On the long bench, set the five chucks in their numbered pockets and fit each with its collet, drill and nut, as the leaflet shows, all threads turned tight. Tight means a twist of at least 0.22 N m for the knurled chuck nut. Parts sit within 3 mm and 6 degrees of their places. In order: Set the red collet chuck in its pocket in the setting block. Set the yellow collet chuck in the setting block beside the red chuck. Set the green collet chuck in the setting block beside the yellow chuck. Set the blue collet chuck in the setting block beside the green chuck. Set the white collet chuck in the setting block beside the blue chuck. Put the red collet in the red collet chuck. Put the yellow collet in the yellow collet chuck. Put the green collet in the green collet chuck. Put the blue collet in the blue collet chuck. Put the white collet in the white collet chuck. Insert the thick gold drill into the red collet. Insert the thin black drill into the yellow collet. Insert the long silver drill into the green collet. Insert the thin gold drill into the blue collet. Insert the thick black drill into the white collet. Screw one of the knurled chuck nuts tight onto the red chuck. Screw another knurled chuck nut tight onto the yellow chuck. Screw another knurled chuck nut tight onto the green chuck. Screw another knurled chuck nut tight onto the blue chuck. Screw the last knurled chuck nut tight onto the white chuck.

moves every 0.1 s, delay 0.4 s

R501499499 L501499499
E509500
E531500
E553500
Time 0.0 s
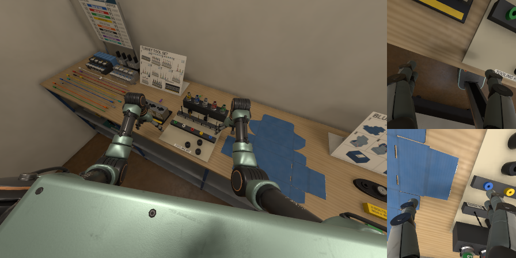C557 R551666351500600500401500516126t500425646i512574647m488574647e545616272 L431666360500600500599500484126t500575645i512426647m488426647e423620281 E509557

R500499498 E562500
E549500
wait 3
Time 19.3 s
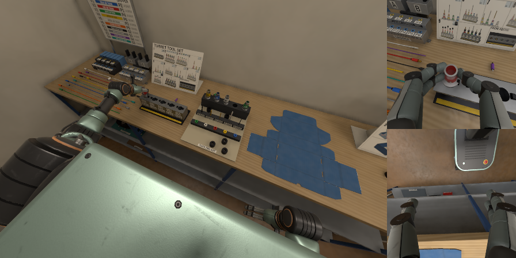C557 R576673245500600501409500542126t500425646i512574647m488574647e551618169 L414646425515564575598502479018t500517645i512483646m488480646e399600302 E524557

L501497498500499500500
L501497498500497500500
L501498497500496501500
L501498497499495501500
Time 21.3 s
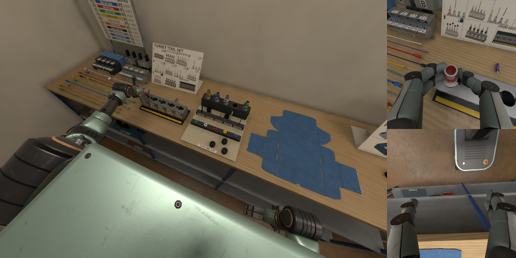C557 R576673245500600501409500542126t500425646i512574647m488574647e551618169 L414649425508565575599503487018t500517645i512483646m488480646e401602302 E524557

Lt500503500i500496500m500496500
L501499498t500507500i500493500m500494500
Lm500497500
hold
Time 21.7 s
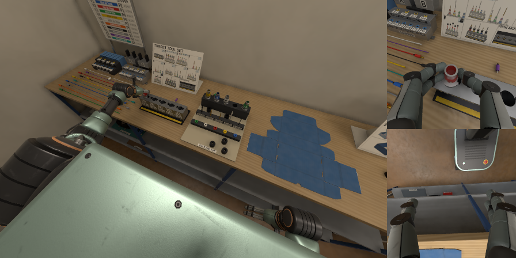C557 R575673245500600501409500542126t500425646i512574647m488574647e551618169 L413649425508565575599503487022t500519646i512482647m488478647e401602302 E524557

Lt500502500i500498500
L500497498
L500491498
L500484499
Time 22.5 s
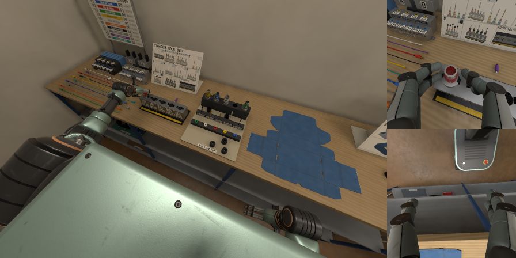C557 R575673246500600501409500542126t500425646i512574647m488574647e551618169 L413647425508565575599503487036t500527646i512474647m488473647e401602302 E524557

L508492498
L512495499
L521497499501500499500
L533499498
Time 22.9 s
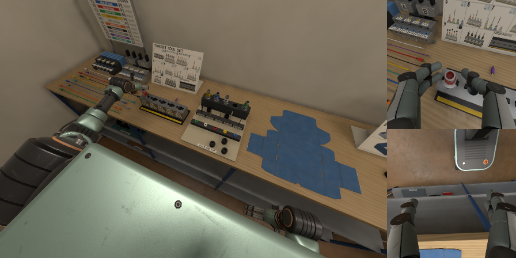C557 R575673246500600501409500542126t500425646i512574647m488574647e551618170 L414641425508565575599503487037t500527646i512474647m488473647e398599303 E524557

L544500498501500500500
L552500498501500500500
L554499498502500499500
L555500498
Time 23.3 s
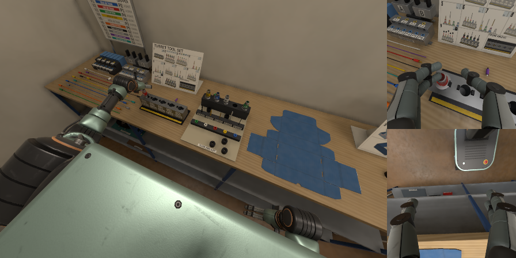C557 R576673246500600501409500542126t500425646i512574647m488574647e551618169 L421639425509565576599502487037t500527646i512474647m488473647e400601303 E524557

L554500498502500500500
L554500498
L555500497502499499500
L554500498
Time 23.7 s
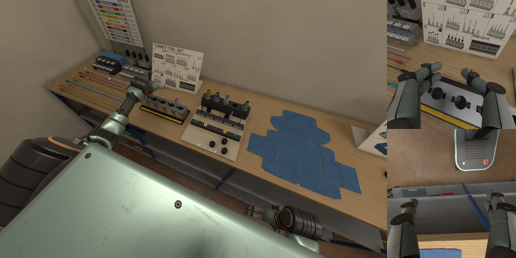C557 R575673246500600501409500542126t500425646i512574647m488574647e551618169 L442640425509563577599502487037t500527646i512474647m488473647e413609304 E524557

L555501498501500499500
L555500498502500500500
L555500498502500500500
L554500498502500499500
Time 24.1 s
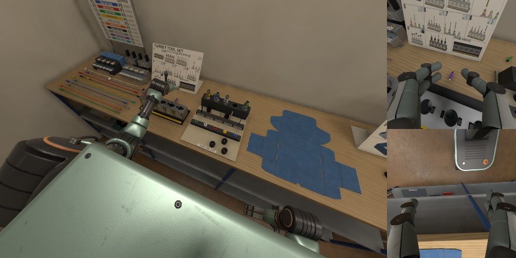C557 R575673245500600501409500542126t500425646i512574647m488574647e551618169 L465641425509562578599501488037t500527646i512474647m488473647e431616305 E524557

L553501498
L554501498501500499500
L552500498502500500500
L551500498
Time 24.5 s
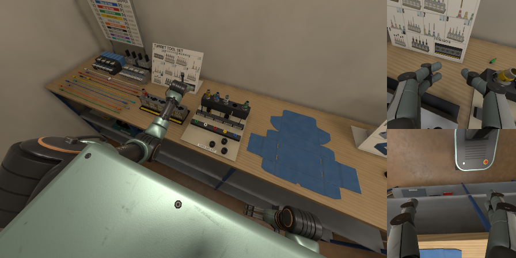C557 R575673245500600501409500542126t500425646i512574647m488574647e550618169 L488641424509560579599501488037t500527646i512474647m488473647e451617305 E524557

L542499498501500499500
L533499498501500499500
L522500498
L512500499
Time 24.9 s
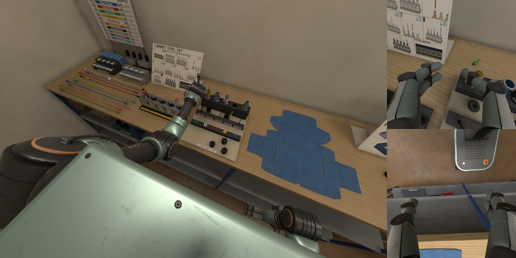C557 R575673245500600501409500542126t500425646i512574647m488574647e550618169 L511642424509558581599501488037t500527646i512474647m488473647e469613305 E524557

L505499499
hold
hold
hold
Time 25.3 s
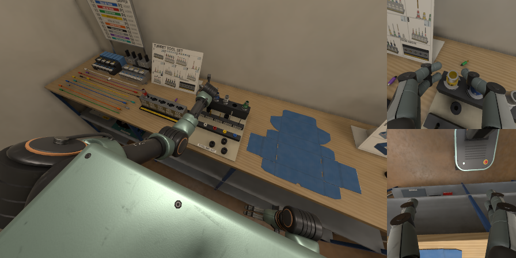C557 R575673245500600501409500542126t500425646i512574647m488574647e550618169 L523642424509557581599501488037t500527646i512474647m488473647e478608307 E524557

hold
hold
L497500500
hold
L498500500
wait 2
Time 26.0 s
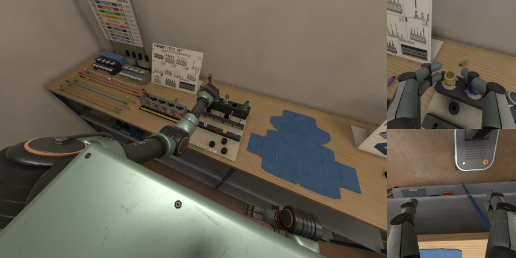C557 R575673245500600501409500542126t500425646i512574647m488574647e550618169 L524642424509557581599500488037t500527646i512474647m488473647e479607307 E524557

L499499499
L499504499
L499509499
L499513500
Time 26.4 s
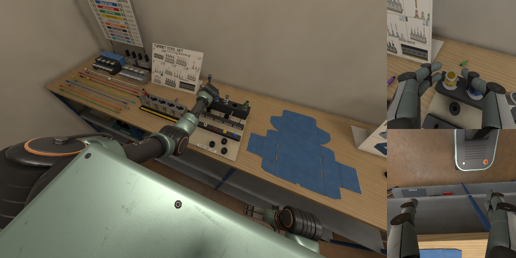C557 R575673245500600501409500542126t500425646i512574647m488574647e550618169 L524643424509557581599500488037t500527646i512474647m488473647e479607307 E524557

L500514500
L500512500
L499507499
L499502499
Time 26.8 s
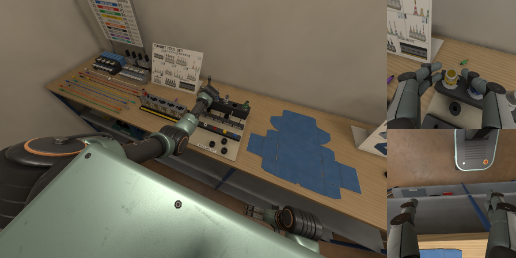C557 R575673245500600501409500542126t500425646i512574647m488574647e550618169 L524645424509557581599500488037t500527646i512474647m488473647e479607307 E524557

hold
hold
hold
hold
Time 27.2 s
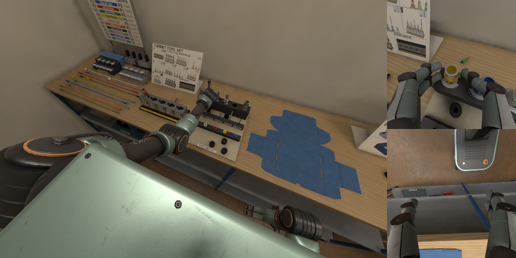C557 R575673245500600501409500542126t500425646i512574647m488574647e550618169 L524650424509557581599500488037t500527646i512474647m488473647e479606308 E524557

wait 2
Lt500495500i500505500m500505500
hold
Lt500495500i500505500m500505500
Lt500495500i500505500m500505500
Lt500495500i500505500m500505500
Lt500495500i500505500m500501500
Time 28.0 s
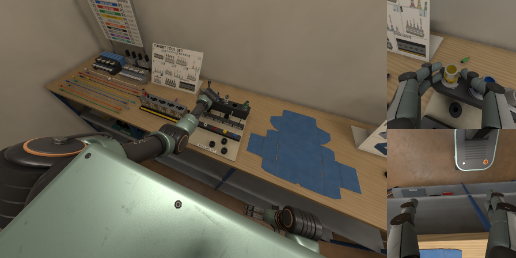C557 R575673245500600501409500542126t500425646i512574647m488574647e550618169 L524650424509557581599500488032t500525646i512476647m488476647e479606308 E524557

Lt500499500i500505500
Lt500496499i500502499m500504499
Lt500490496i500507497m500509497
Lt500484493i500512495m500514495
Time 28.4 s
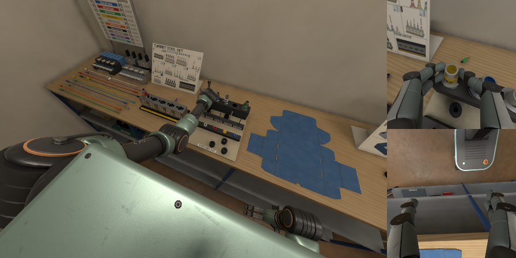C557 R575673245500600501409500542126t500425646i512574647m488574647e550618169 L524650424509557581599500488022t500519646i512482647m488479647e479606308 E524557

L499495499t500482492i500513495m500515495
L499487498
L499475499501500499500
L499461499t500484493
L499457498
L499461498
L497471499
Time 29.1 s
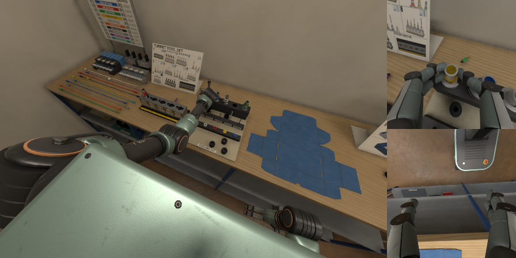C557 R575673245500600501409500542126t500425646i512574647m488574647e550618169 L524649424509558581599500488018t500517645i512484646m488480647e479607307 E524557

L495481499
L488487499
L480493497
L468496496
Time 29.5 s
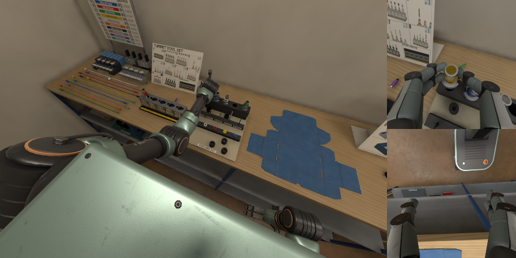C557 R575673245500600501409500542126t500425646i512574647m488574647e550618169 L524634424510557581599500488018t500517645i512484646m488480647e479607307 E524557

L457496495
L447496496
L445497496
L444497495
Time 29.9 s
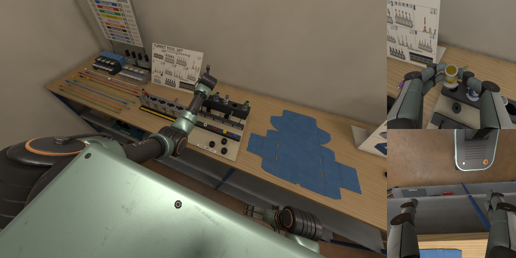C557 R575673245500600501409500542126t500425646i512574647m488574647e550618169 L519629424510557581599500488018t500517645i512484646m488480647e477609306 E524557

L444497495
L445496495
L446496495
L445496495
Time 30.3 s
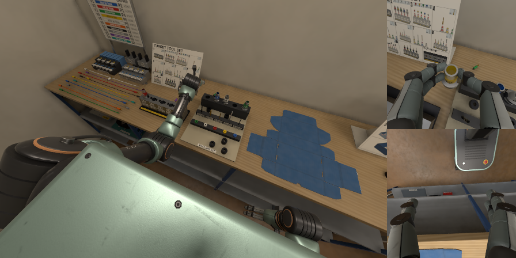C557 R575673245500600501409500542126t500425646i512574647m488574647e550618169 L499629423510557581599500488018t500517645i512484646m488480647e462616304 E524557

L444496495
L444496495
L446496495
L446496495
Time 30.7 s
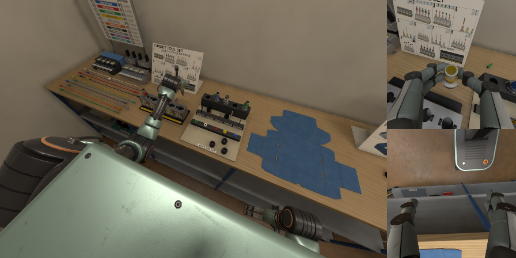C557 R575673245500600501409500542126t500425646i512574647m488574647e551618169 L476628421510557581599499488018t500517645i512484646m488480647e441618303 E524557

L447496495
L453497495
L462497495
L473496496
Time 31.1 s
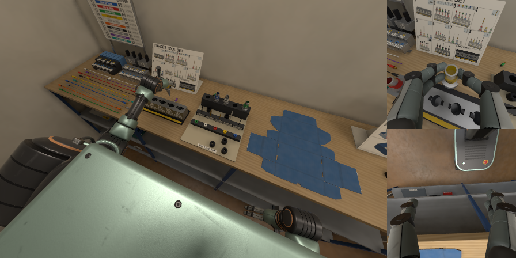C557 R575673245500600501409500542126t500425646i512574647m488574647e551618169 L453628420510557581599500488018t500517645i512484646m488480647e417613301 E524557

L483496497
L491497498
L497497498
hold
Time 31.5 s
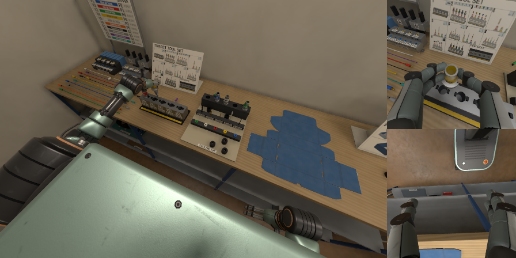C557 R576673245500600501409500542126t500425646i512574647m488574647e551618169 L434627418510557581599499488018t500517645i512484646m488480647e397601298 E524557

hold
hold
hold
hold
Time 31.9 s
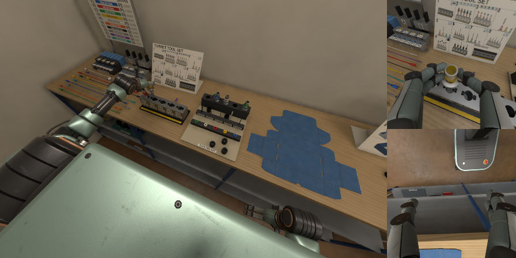C557 R576673245500600501409500542126t500425646i512574647m488574647e551618169 L428627418510557581599499488018t500517645i512484646m488480647e392597297 E524557

L502497497
L502497496
hold
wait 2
L501497499498500501500
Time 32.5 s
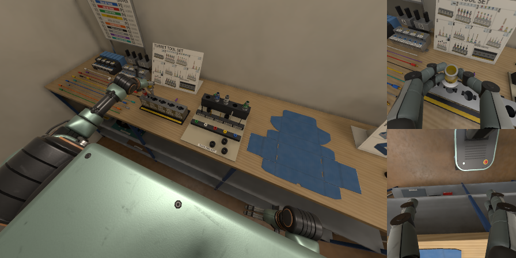C557 R576673245500600501409500542126t500425646i512574647m488574647e551618169 L429627418510557581599500488018t500517645i512484646m488480647e392597297 E524557

L502499499497500502500
L503511499496500502500
L502524499496500501500
L501530499
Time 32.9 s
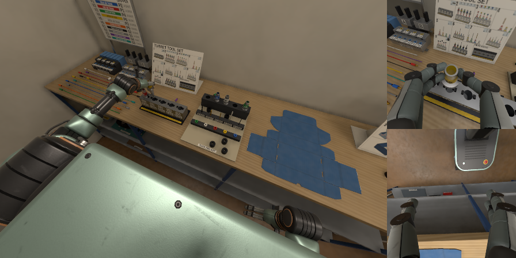C557 R576673245500600501409500542126t500425646i512574647m488574647e551618169 L429627418510557581599500488018t500517645i512484646m488480647e392597297 E524557

L500528498
L500523497
L501517497500500501500
L501510498
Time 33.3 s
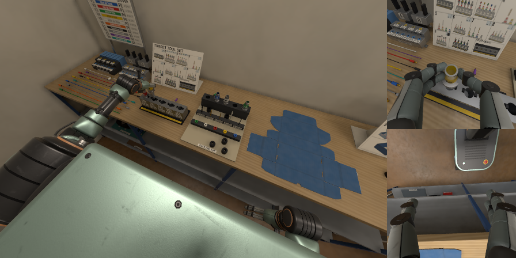C557 R575673245500600501409500542126t500425646i512574647m488574647e551618169 L429633418509562578599501488018t500517645i512484646m488480647e396601298 E524557

L501505498
hold
L500498498
hold
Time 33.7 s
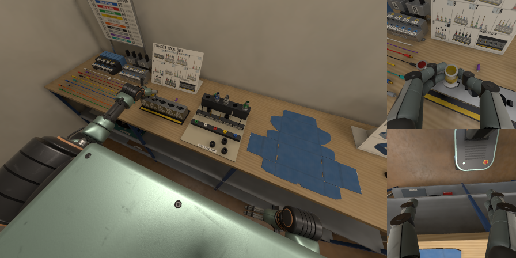C557 R576673245500600501409500542126t500425646i512574647m488574647e551618169 L429644418509562578599501488018t500517645i512484646m488480647e401606296 E524557

hold
hold
hold
hold
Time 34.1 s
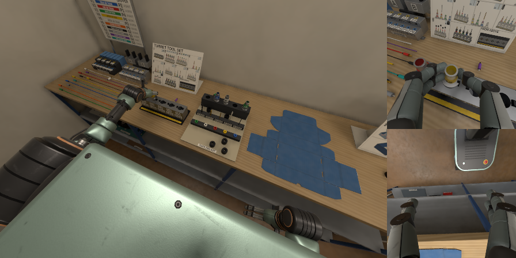C557 R575673245500600501409500542126t500425646i512574647m488574647e551618169 L429646418508563578599502488018t500517645i512484646m488480647e402607296 E524557

L501497498500501500500
L501498498499501500500
L501499498
L501500498
L501500498
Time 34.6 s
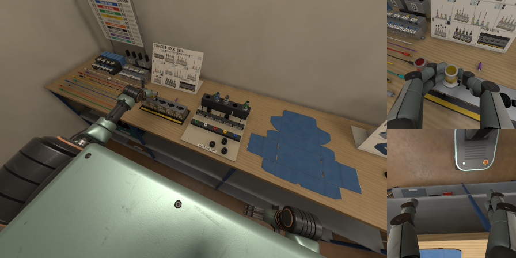C557 R575673245500600501409500542126t500425646i512574647m488574647e551618169 L429646418508563578599502488018t500517645i512484646m488480647e402607296 E524557

L501500498
L501501498
L500502498
L500501498
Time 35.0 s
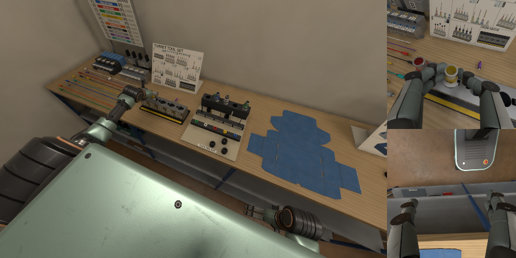C557 R575673245500600501409500542126t500425646i512574647m488574647e551618169 L429647418509564577599501487018t500517645i512484646m488480647e402607296 E524557

hold
Lt500484494m500515495
hold
hold
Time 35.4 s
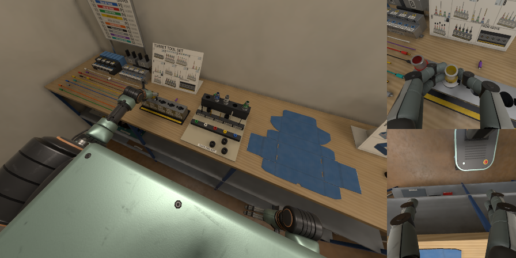C557 R575673245500600501409500542126t500425646i512574647m488574647e551618169 L429648418509563577599501487018t500517645i512484646m488480647e403607296 E524557

L501498498t500492497i500506498m500508498
Lt500500499i500501500m500500501
Lt500501500i500499500m500499500
Lt500502500i500497500m500498500
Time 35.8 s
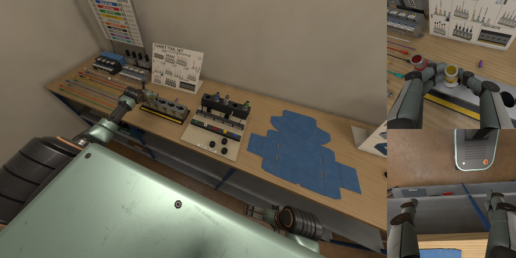C557 R575673245500600501409500542126t500425646i512574647m488574647e551618169 L429649418509563577599501487018t500518645i512484646m488480647e403607296 E524557

Lt500503500i500497500m500497499
Lt500508500i500492500m500493500
Lt500507500m500494499
Lm500498500
hold
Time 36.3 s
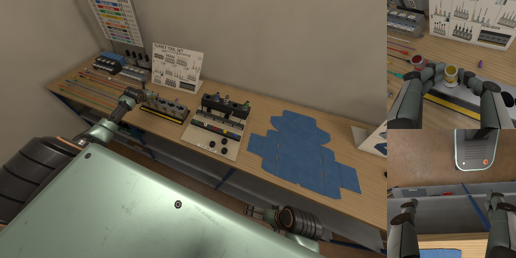C557 R576673246500600501409500542126t500425646i512574647m488574647e551618169 L429649418509563577599501487023t500520645i512481647m488478647e403608297 E524557

Lm500501500
L500495498
L500487498
L500481499
L501480499
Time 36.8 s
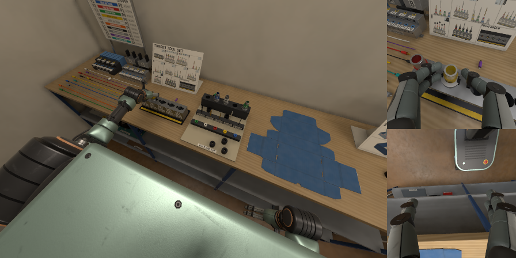C557 R575673246500600501409500542126t500425646i512574647m488574647e551618170 L429649418509563577599501487037t500527645i512474647m488473647e403608297 E524557

L502483499
L504486499501499500500
L506491499501497500500
L510494499501496500500
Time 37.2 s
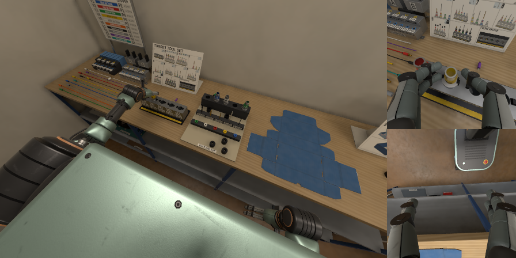C557 R575673246500600501409500542126t500425646i512574647m488574647e551618169 L429645418509563577599502487037t500527645i512474647m488473647e401606297 E524557

L517497499501494500500
L526499498502490500500
L535499499503487499500
L540499499503485499500
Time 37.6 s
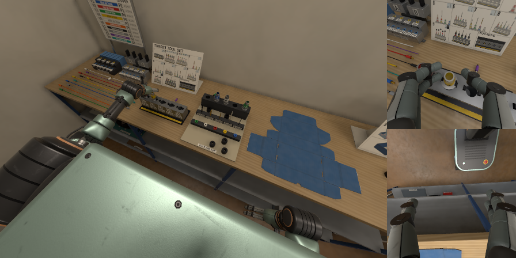C557 R576673246500600501409500542126t500425646i512574647m488574647e551618170 L430640418507563577599502489037t500527645i512474647m488473647e401605298 E524557

L539498499503485500500
L532498499503487500500
L524498499503490500500
L515498499502494500500
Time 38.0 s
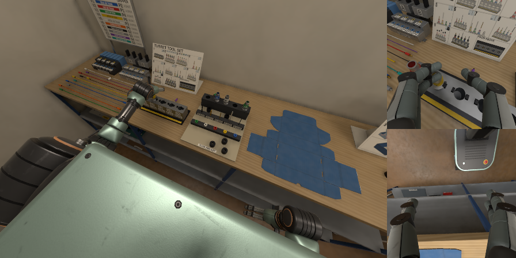C557 R576673246500600501409500542126t500425646i512574647m488574647e551618170 L440639418498561579600501502037t500527645i512474647m488473647e413613298 E524557

L508499499501497500500
hold
hold
hold
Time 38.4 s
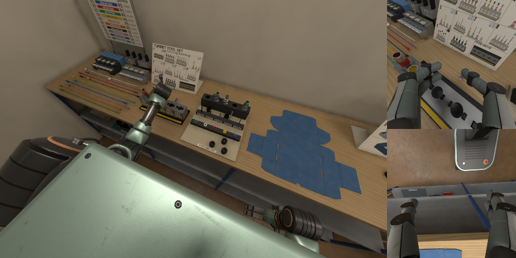C557 R575673245500600501409500542126t500425646i512574647m488574647e550618169 L453639418483558580598500521037t500527645i512474647m488473647e434620299 E524557

hold
hold
hold
L498499499
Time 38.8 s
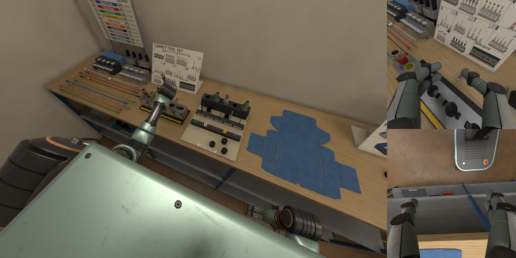C557 R575673245500600501409500542126t500425646i512574647m488574647e551618169 L456639419481557580597500523037t500527645i512474647m488473647e438620299 E524557

L498499500
hold
L500499499
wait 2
B501494495
B504482485
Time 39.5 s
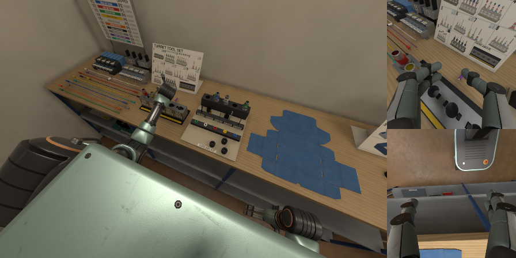C557 R575673245500600501409500542126t500425646i512574647m488574647e551618169 L455639419481557580597500523037t500527645i512474647m488473647e437620299 E524557

B506468474
B508456464
B510447457
B511440451
L500498498500499500500 B511436448
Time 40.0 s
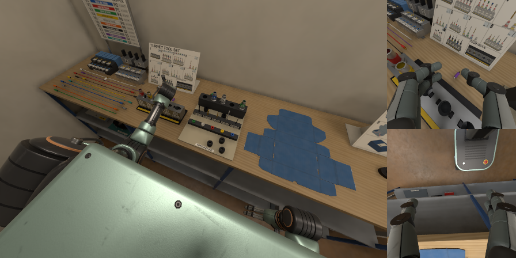C557 R577672245501600501409501542126t500425646i512574647m488574647e553618170 L456640419481557580597499523037t500527645i512474647m488473647e438620299 E524557

B511435446
L498498498 B511439449
B510444453
B508452460
